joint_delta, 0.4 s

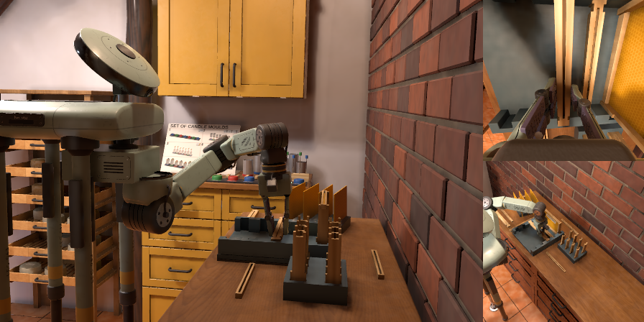R joints -71 110 62 124 63 98 30, 585 13 72, 10 0 -100, 100 0 10, 24. Torso joints 609. Base. Camera 707 -1307 411, -17 98 -12, 99 17 2

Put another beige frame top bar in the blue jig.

R498491510510510491498476 B500500500
